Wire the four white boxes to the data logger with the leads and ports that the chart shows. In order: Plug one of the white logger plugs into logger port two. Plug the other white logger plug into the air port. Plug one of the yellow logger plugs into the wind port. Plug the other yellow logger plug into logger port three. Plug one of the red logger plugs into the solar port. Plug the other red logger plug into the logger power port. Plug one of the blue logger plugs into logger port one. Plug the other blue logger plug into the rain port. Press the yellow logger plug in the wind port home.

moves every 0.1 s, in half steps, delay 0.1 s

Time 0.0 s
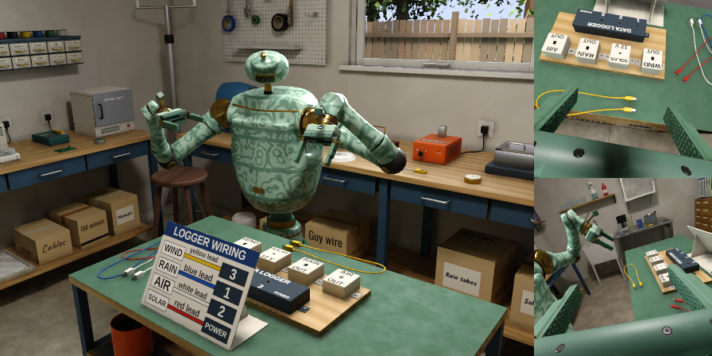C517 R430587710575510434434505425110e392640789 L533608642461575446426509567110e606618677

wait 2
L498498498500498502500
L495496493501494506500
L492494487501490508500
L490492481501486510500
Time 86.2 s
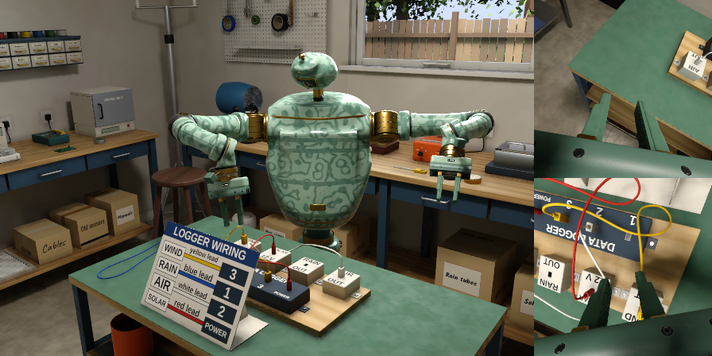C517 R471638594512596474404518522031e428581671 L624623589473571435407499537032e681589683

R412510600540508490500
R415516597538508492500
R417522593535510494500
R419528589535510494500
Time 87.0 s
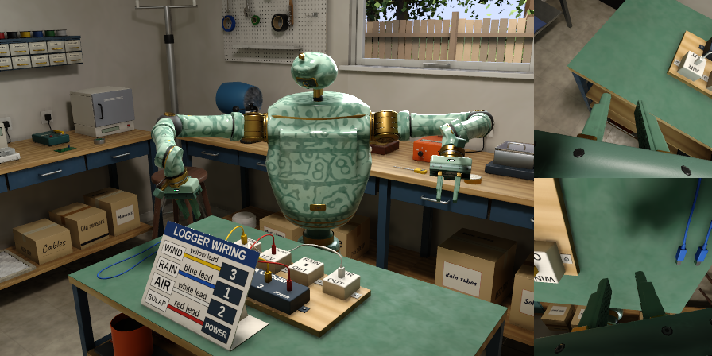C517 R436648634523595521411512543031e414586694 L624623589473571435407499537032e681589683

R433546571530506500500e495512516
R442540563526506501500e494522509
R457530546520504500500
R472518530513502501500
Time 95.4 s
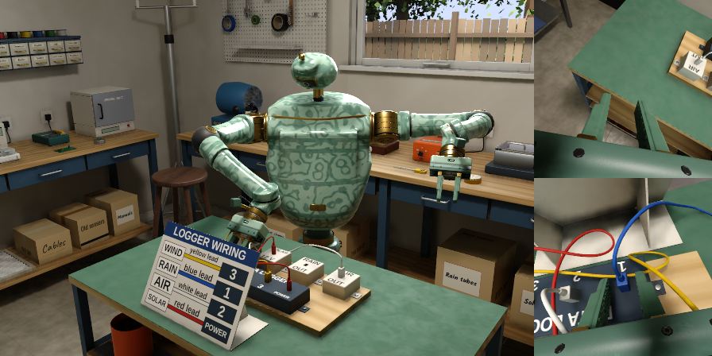C517 R470658576450565442424500565032e451590652 L624623589473571435407499537032e681589683

R518470524
R522454533503500500500
R515436534514498499500
R498424534526494498500
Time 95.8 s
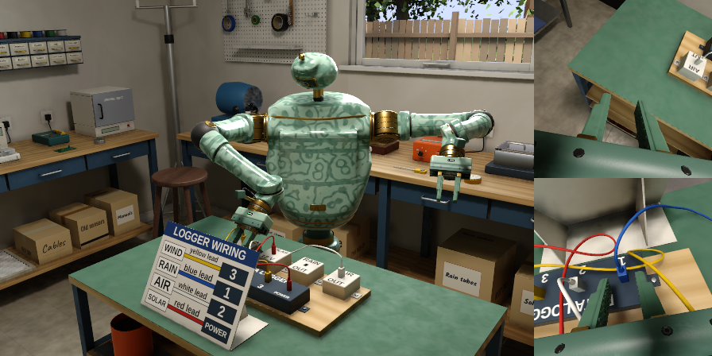C517 R474652580450565442424500565032e450584653 L624623589473571435407499537032e681589683

R466430552541490495500
R440446577553486491500
R421470592556484489500
R415490600553484488500
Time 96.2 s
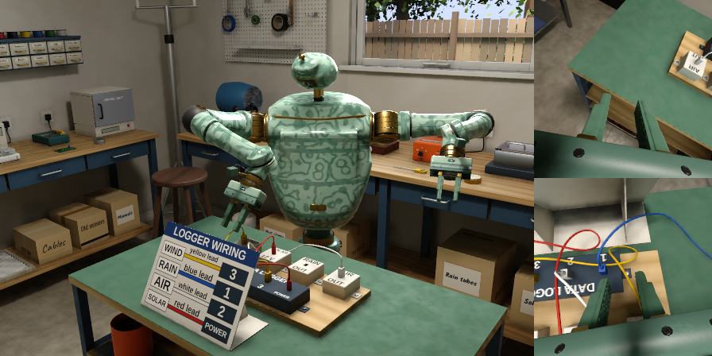C517 R468638592457580459419485557032e441573661 L624623589473571435407499537032e681589683

R415504600551486488500
R418512598549486486500
R420520594548484484500
R423526591544484482500
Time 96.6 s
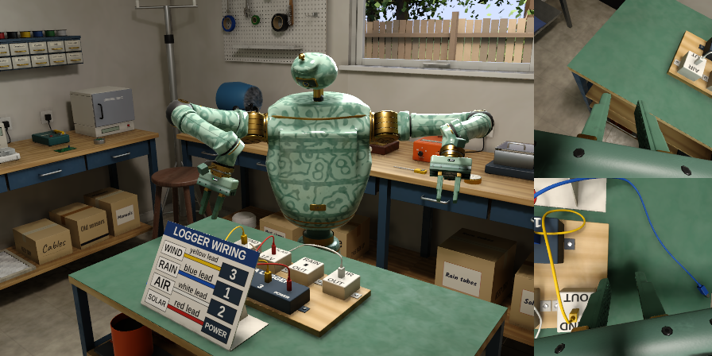C517 R450638613468594488412475540032e426572677 L624623589473571435407499537032e681589683

R426532589541486482500e457530556
R430536586539486482500e462540550
R430538584537486480500e467542549
R430540581535486480500e472544546
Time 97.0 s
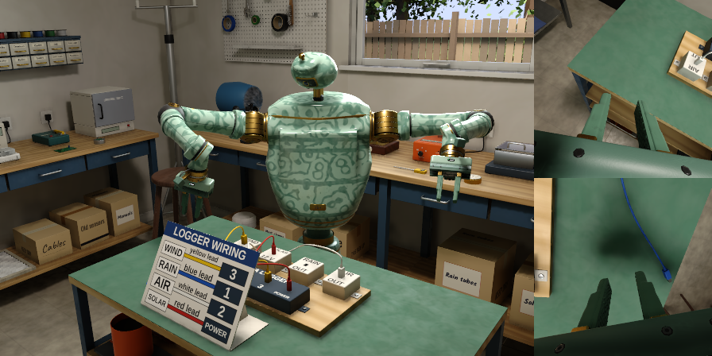C517 R435645632481597514405479522032e417578690 L624622589473571435407499537032e681588683

R432542580535486480500e477540539
R434542579535486480500e487534529
R439538572533488481500e491530524
R446534565528490484500e493522515
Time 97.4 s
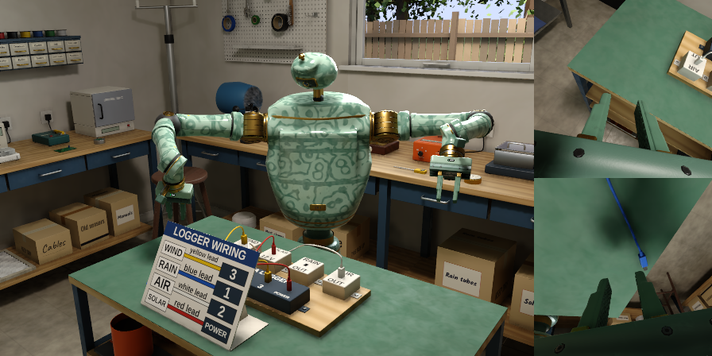C517 R420654649494593537401491508032e412586699 L624623589473571435407499537032e681589683

R458526548521492487500e496518505
R474516529512494493500e498514501
R488506514e498512501
R496500505
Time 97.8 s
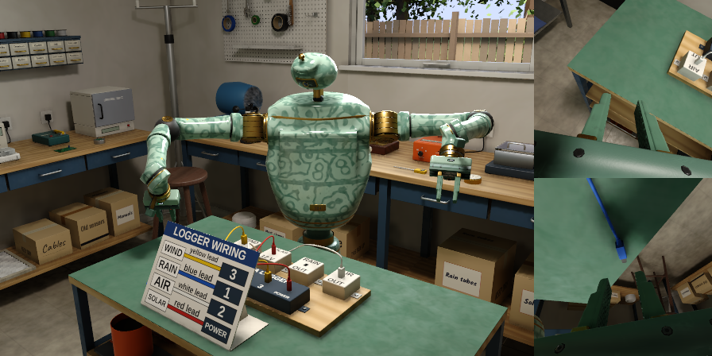C517 R412660660500586551400500501032e411590701 L624623589473571435407499537032e681589683

R500500503500500500500
hold
R500500500503500500500
R501510502506500501500
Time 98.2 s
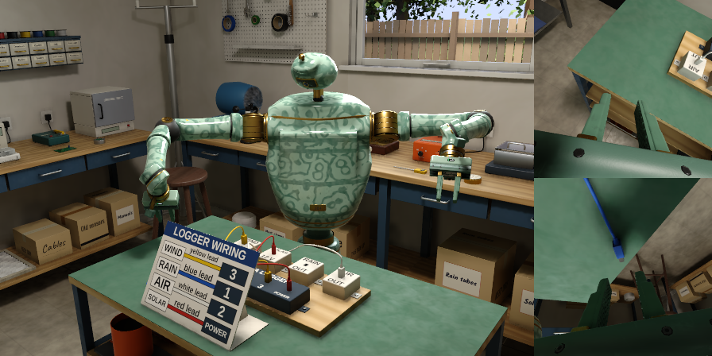C517 R411660660500586551400500501032e411591701 L624623589473571435407499537032e681589683

R501522502510500500500
R500540503517498500500
R499554506520498500500
R500552507516500501500
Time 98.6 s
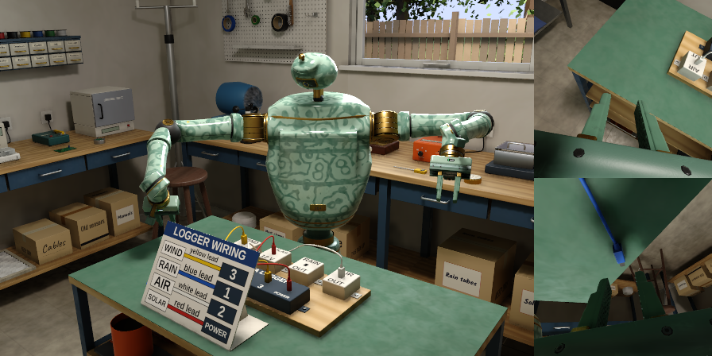C517 R411665661500581558400500500032e412592696 L624623589473571435407499537032e681589683

R500542507507500500500
R500528507
R500516503500500500500
hold
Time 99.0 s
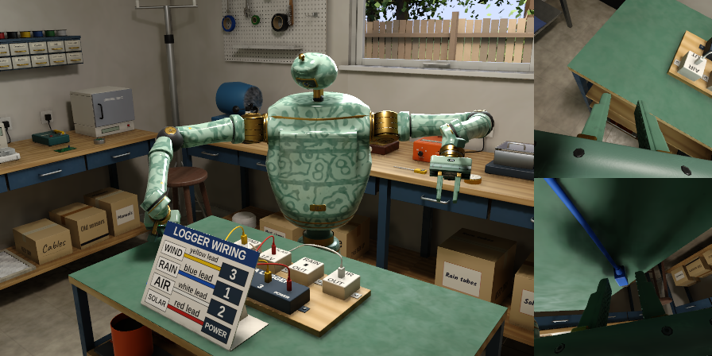C517 R411674662500577564400500500032e415597690 L624623589473571435407499537032e681589683

R500500500
hold
hold
R501502502500500500490
